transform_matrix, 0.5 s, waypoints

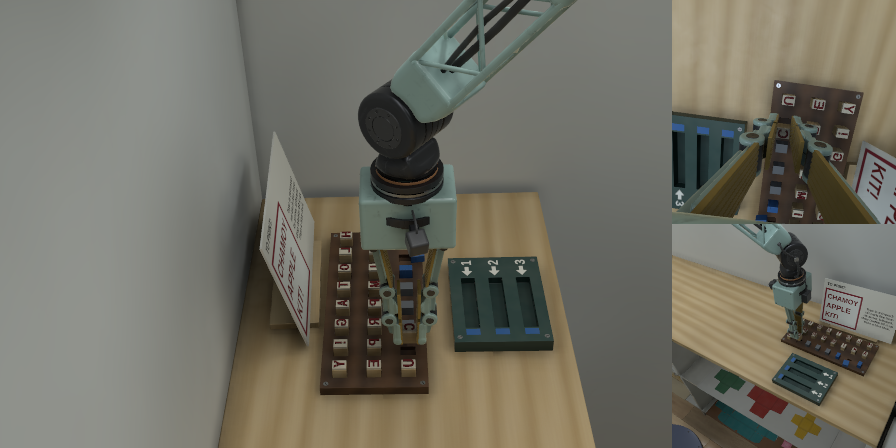R 512 640 952, 0 0 -100, 0 100 0, 19. Base. Camera -440 648 1850, 80 7 -60, 4 -100 -6
matrix: -1.000 0.001 -0.001 0.512 0.001 1.000 0.001 0.640 0.001 0.001 -1.000 0.952; gripper: 0.019
base: 0.000 0.000 0.000

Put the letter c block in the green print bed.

matrix: -1.000 0.002 -0.005 0.617 0.002 1.000 -0.001 0.568 0.005 -0.001 -1.000 0.964; gripper: 0.011
